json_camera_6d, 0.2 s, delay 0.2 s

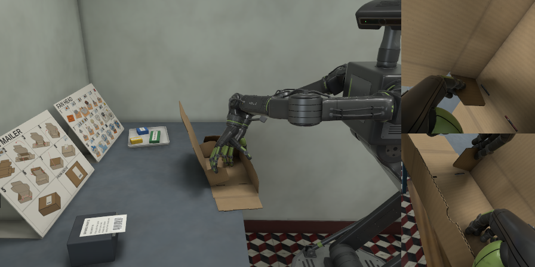R 157 110 1320, 15 92 35, -77 33 -54, 69, tips 17 6 125, 20 87 126, 4 94 124, -13 89 122, -27 89 109. L 116 111 1135, 36 93 -6, 93 -36 0, 96, tips 15 19 120, 22 -114 120, 2 -112 122, -12 -113 118, -28 -110 98. Base. Camera 605, -2 -93 -36
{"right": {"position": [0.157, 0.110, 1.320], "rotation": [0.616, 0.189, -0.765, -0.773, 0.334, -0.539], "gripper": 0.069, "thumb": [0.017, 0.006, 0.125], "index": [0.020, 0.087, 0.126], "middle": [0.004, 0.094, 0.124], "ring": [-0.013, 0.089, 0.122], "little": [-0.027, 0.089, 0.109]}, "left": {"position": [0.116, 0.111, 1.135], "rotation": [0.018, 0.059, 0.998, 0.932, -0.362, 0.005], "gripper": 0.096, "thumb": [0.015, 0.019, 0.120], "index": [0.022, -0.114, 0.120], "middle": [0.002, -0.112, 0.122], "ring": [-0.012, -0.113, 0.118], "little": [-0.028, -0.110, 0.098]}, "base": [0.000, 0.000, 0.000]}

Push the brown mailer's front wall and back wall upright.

{"right": {"position": [0.159, 0.120, 1.326], "rotation": [0.613, 0.178, -0.770, -0.767, 0.369, -0.525], "gripper": 0.075, "thumb": [0.015, 0.002, 0.125], "index": [0.021, 0.092, 0.126], "middle": [0.004, 0.092, 0.126], "ring": [-0.013, 0.089, 0.122], "little": [-0.027, 0.091, 0.108]}, "left": {"position": [0.137, 0.129, 1.145], "rotation": [-0.009, 0.075, 0.997, 0.953, -0.301, 0.031], "gripper": 0.096, "thumb": [0.015, 0.019, 0.120], "index": [0.019, -0.109, 0.121], "middle": [0.006, -0.111, 0.122], "ring": [-0.012, -0.112, 0.118], "little": [-0.029, -0.111, 0.098]}, "base": [0.000, 0.000, 0.000]}
